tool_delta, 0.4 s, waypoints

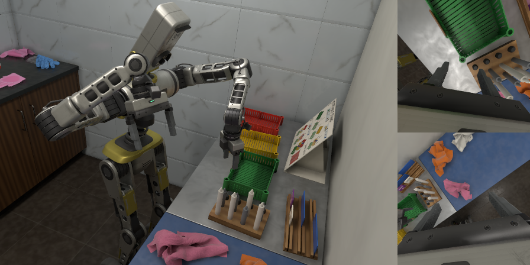R -78 495 761, 29 91 -30, -72 0 -69, 110. L 196 768 1055, 10 99 4, 41 0 -91, 66. Base. Camera 936, 4 52 85, 100 -9 0

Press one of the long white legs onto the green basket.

R500500500 L450549462490526543500
